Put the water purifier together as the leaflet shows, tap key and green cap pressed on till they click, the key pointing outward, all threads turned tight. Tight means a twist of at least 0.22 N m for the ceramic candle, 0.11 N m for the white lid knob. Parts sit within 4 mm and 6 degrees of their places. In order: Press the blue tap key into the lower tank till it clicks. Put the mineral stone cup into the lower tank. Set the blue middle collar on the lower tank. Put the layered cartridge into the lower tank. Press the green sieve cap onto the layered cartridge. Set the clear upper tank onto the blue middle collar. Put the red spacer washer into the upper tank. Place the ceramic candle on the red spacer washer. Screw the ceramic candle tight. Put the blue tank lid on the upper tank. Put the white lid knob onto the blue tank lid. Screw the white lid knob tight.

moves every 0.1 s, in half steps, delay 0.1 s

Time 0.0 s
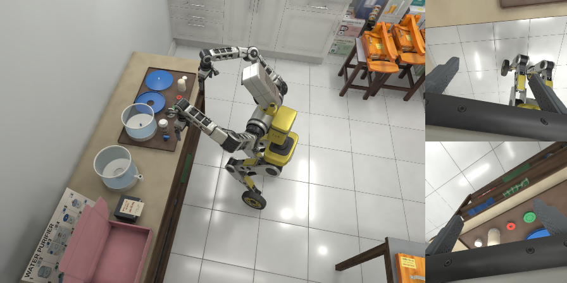C558 R494837571500600500453500412110e562796593 L468825470500600500547500588110e526792433

hold
R500498500 L500498500
R500490500e500488500 L500490500e500488500
R500478500e500476500 L500478500e500476500
R500466500e500466500 L500466500e500466500
R500458500e500462500 L500458500e500460500
R500450500e500458498 L500450500e500456502
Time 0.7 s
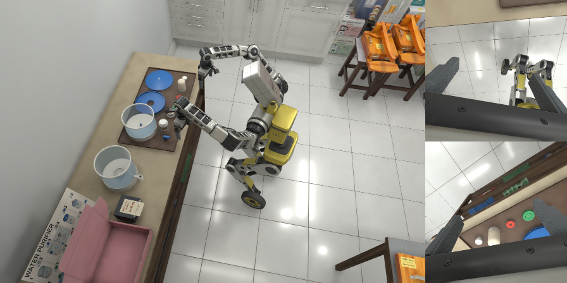C558 R494832571500600500453500412110e562792593 L468820470500600500547500588110e526787433

R500448500e500456496 L500448500e500456504
R500454500e500458498 L500454500e500458502
R500460500e500460500 L500460500e500458500
R500460500e500460500 L500460500e500458500
R500460500e500458500 L500460500e500460500
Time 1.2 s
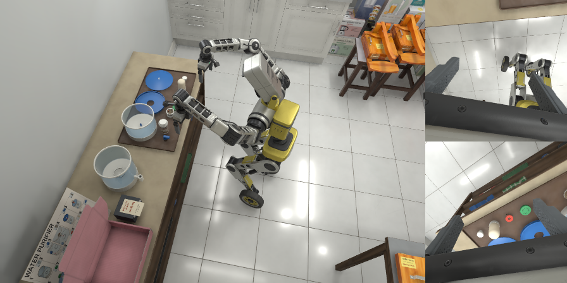C558 R494820571500600500453500412110e561780592 L468808470500600500547500588110e526775434

R500460500e500460500 L500460500e500460500
R500462500e500460502 L500462500e500460500
R500460500e500460500 L500460500e500460500
R500460500e500460500 L500460500e500460498
R500460500e500458500 L500460500e500460498
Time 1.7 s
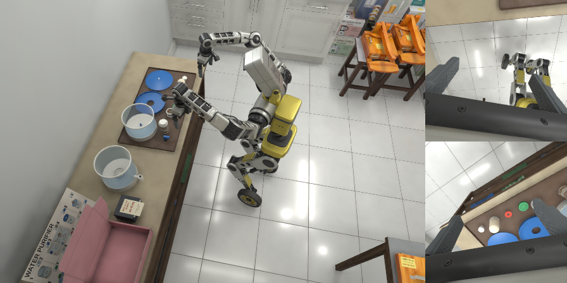C558 R494809571500600500453500412110e561769592 L468797470500600500547500588110e526764434

R500460500e500458500 L500460500e500458500
R500460500e500460500 L500460500e500458500
R500458500e500460500 L500458500e500460500
R500458500e500460500 L500460500e500460500
R500460500e500460500 L500460500e500460500
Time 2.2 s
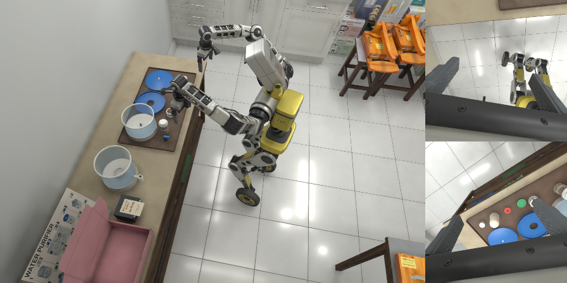C558 R495797571500600500453500412110e561758592 L468785470500600500547500588110e526753434

R500460500e500460500 L500460500e500460500
R500462500e500460502 L500462500e500460498
R500470500e500460504 L500470500e500462496
R500482500e500470504 L500480500e499472494
R500492500e500486502 Le500486496
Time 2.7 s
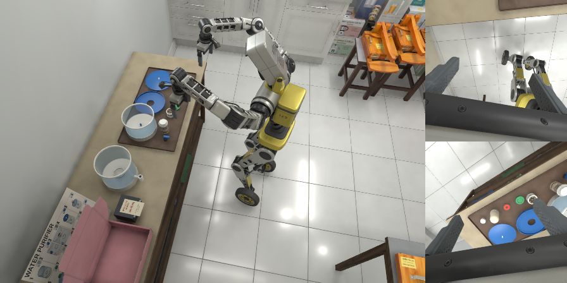C558 R495787571500600500453500412110e562746593 L468775470500600500547500588110e526741433

hold
hold
hold
R500498500
hold
B499500504
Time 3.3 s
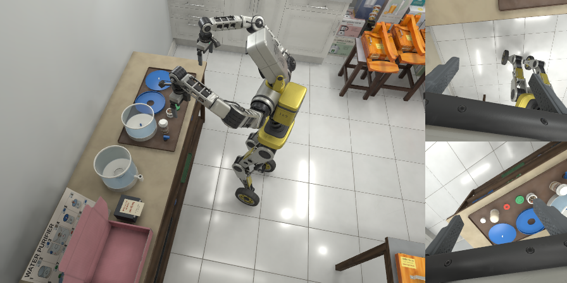C558 R494786571500600500453500412110e562746593 L468774470500600500547500588110e526741433

B498500511
B496500519
B495500527
R500500498 B493500535
L502500498 B491500543
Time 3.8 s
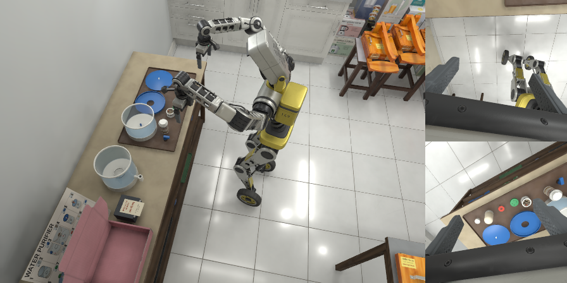C558 R493786563500600500459500409110e559746591 L472774461500600500541500591110e531741429

B490499550
L502498496 B489499557
B488499563
R500500498 B486499568
B485499572
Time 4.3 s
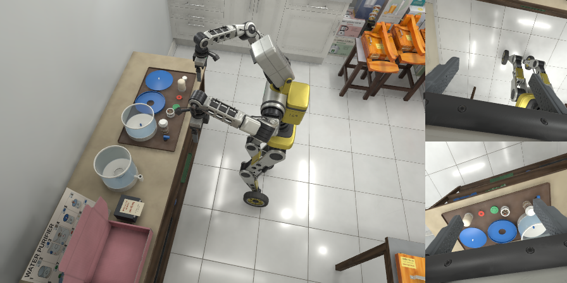C558 R490786538500600500478500402110e550746579 L492774434500600500521500598110e555741415

B485499576
R500498500 B485499579
L500500500 B484499581
B483499582
B483499583
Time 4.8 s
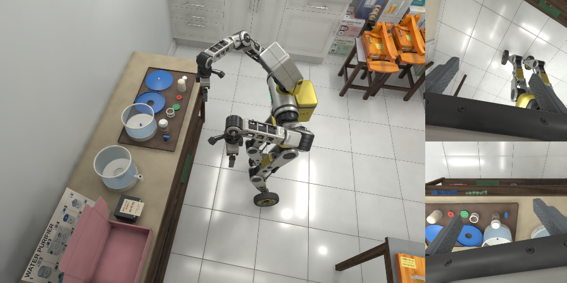C558 R496786503500600500508500400110e541746560 L528774404500600500492500600110e593741405

B484499583
B484499581
B485499579
B485499576
B486499572
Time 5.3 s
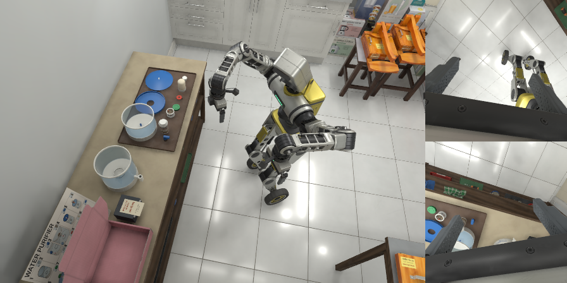C558 R514786467500600500540500408110e538746534 L578774384500600500460500591110e642741407

B486499567
B487499563
R498500501 L498500501 B489499557
B490499550
B492500543
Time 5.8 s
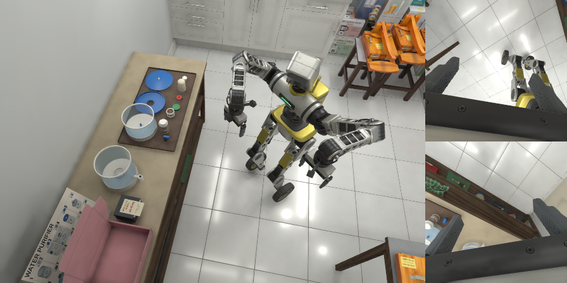C558 R533786448500600500560500420110e541746518 L613774381500600500440500580110e672741418

B493500535
B495500527
R498500501 L497500499 B496500519
B498500512
R498500501 L496500500
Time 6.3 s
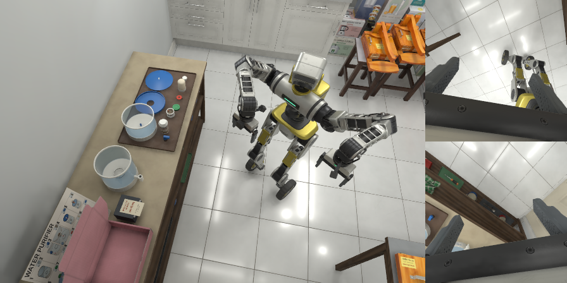C558 R542786441500600500567500426110e543746512 L628774382500600500433500574110e682741424

R498500501 B506500499
B514500495
B523500494
B531500492
B539500491
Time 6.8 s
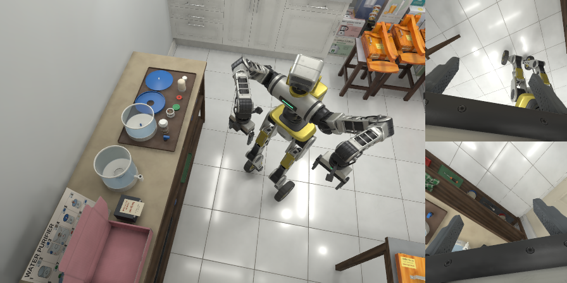C558 R536786438500600500566500425110e539746509 L621774378500600500434500575110e677741421

B546499489
B552499487
B557499486
B562499485
B566499484
